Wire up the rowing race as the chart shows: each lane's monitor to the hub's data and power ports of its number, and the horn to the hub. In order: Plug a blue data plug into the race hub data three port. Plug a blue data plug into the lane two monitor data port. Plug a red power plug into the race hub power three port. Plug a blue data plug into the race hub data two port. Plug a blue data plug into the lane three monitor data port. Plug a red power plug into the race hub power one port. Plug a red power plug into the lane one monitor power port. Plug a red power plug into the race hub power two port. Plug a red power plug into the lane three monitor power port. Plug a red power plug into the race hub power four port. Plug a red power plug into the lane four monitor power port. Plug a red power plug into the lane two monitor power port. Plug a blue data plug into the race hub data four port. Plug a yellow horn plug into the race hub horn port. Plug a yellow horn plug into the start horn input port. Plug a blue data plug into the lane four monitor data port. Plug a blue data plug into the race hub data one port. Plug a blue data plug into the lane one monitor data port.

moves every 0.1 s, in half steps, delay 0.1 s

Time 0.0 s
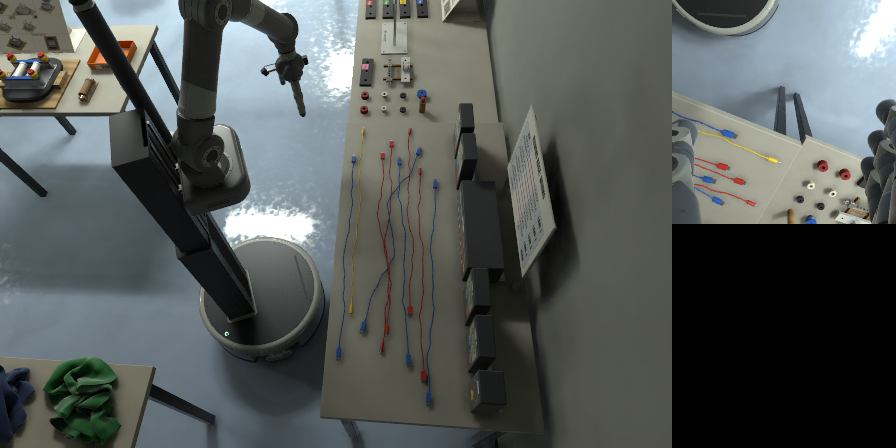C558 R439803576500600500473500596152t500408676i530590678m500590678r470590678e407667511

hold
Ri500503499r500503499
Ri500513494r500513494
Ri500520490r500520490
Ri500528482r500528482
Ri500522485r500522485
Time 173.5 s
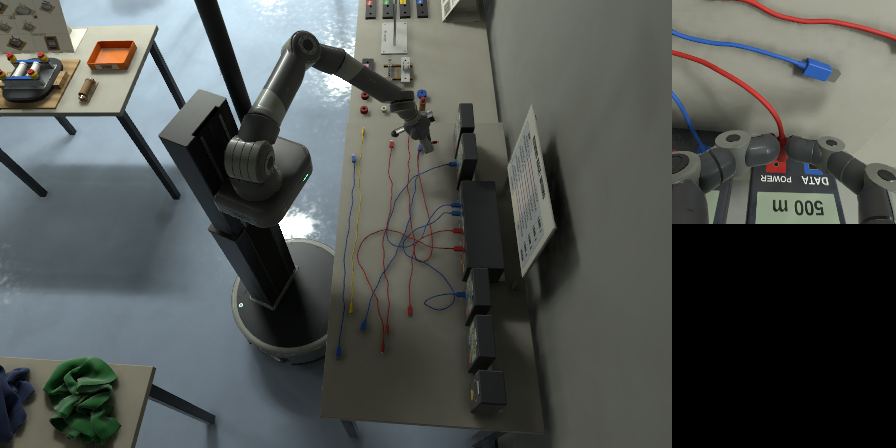C558 R564857553544590505499494600004t500484659i530623658m500511661r470625656e453738549

R523528507500520500500
R523530502500510500500
R515520499500504500500
hold
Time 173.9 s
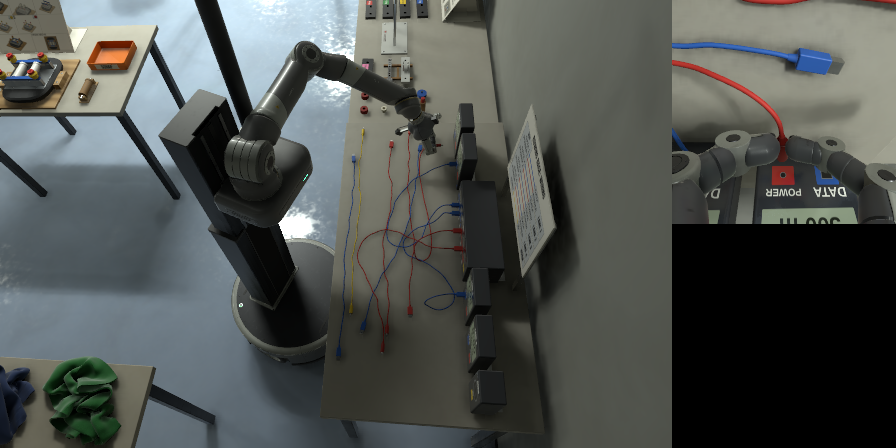C558 R569863554544590500509495599004t500484659i530623658m500511661r470625656e455746549

hold
hold
hold
hold
hold
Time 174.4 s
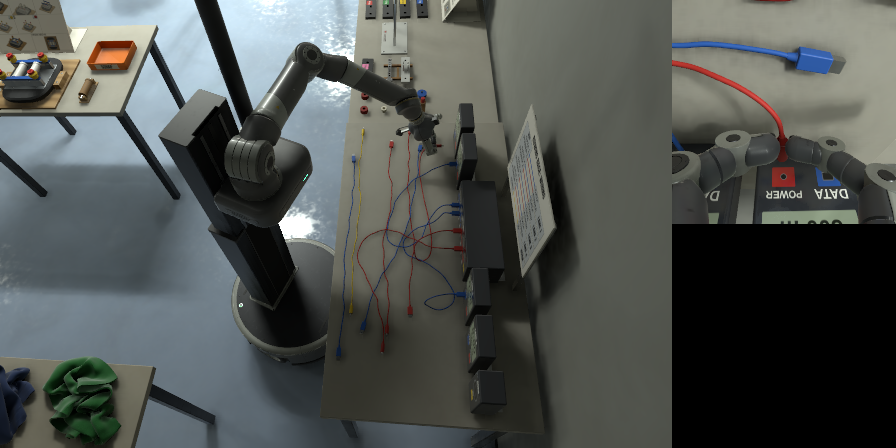C558 R569863554544590501509495599004t500484659i530623658m500511661r470625656e456747549

R519498502
R537498503
R541500498501500502500
R539500497
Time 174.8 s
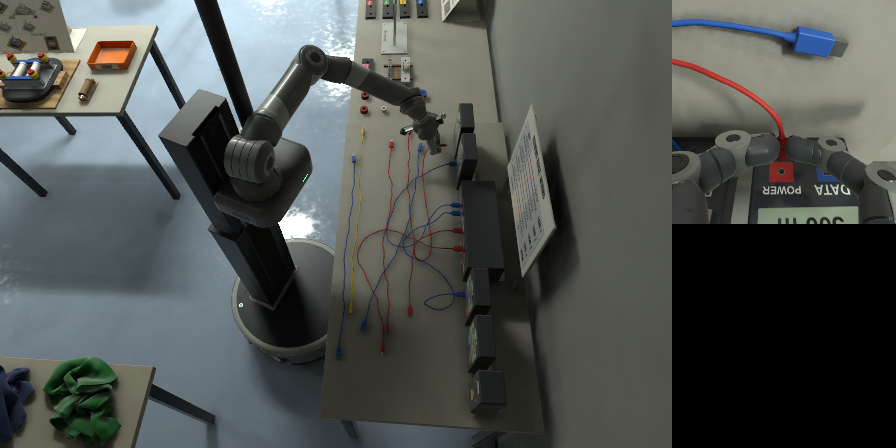C558 R574863554544590501509495599004t500484659i530623658m500511661r470625656e459749548

R528498498
R519500498
R515498499
R514498498
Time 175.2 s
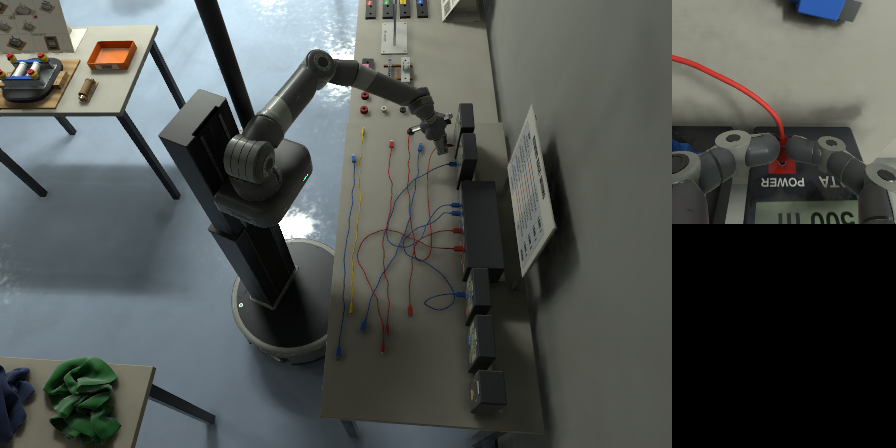C558 R580863554543590501509495599004t500484659i530623658m500511661r470625656e465752545

R513498499
R511498499
R510500498
R508500498
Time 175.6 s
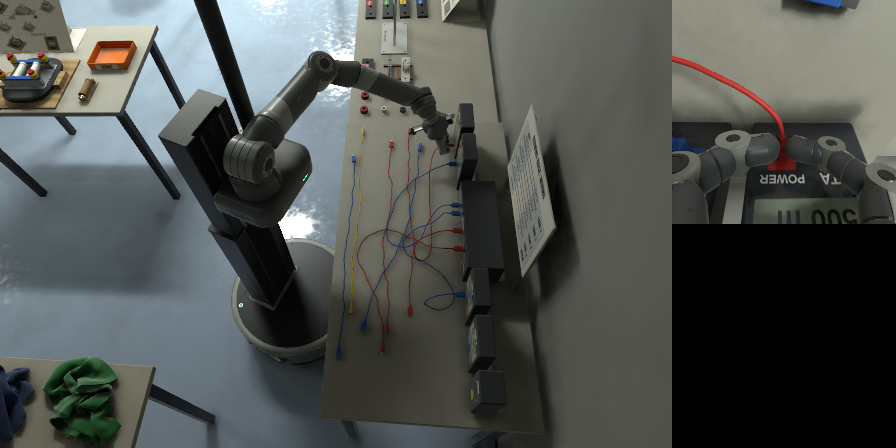C558 R582863554543590501509495599004t500484659i530623658m500511661r470625656e466752544

hold
hold
R502498499t500513492i500502498m500480487r500500501
R496500500t500506497i500501499m500491495
